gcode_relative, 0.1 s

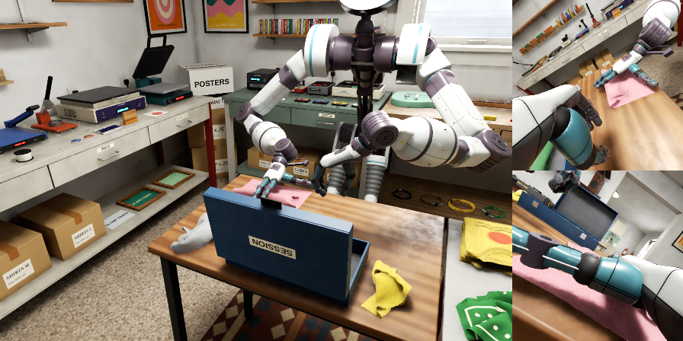R 573 -211 760, 43 0 -90, 90 -1 43, 119, tips 154 2 40, 37 179 118, 6 186 129. L 660 55 922, -1 0 -100, -17 99 0, 40, tips 22 -28 153, 30 -88 155, 6 -89 155. Base. Camera 1655 294 1456, -80 -42 -42, -45 89 -2

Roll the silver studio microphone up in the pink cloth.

T1 G91 G1 X3.9 Y0.1 Z-0.7
T1 M100 (index) -0.2 -1.5 1.7
T2 G91 G1 X0.0 Y0.0 Z0.0 A0.0 B0.0 C0.0 S40.0
